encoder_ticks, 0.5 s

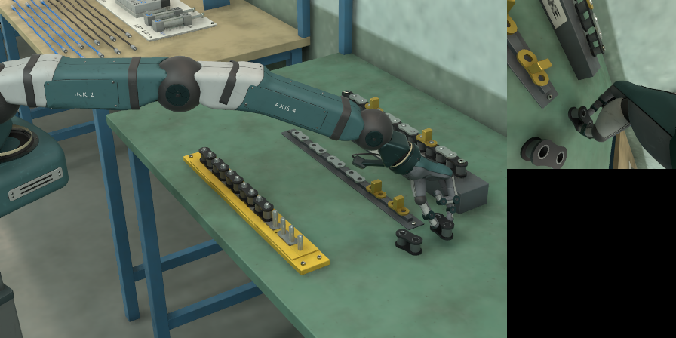R joints 46 83 30 22 -39, 618 -601 51, -12 -43 -90, 96 -28 0, 11, tips 15 27 124, 15 63 125, 7 44 69. Torso joints 743. Base. Camera -571 -1299 950, 61 62 -50, 69 -72 -5
2577,2994,2392,2300,1600,11,15,27,124,15,63,125,7,44,69,743,0,0,2048

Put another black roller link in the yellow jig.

2576,2992,2390,2307,1604,0,16,38,121,16,54,122,7,44,64,743,0,0,2048
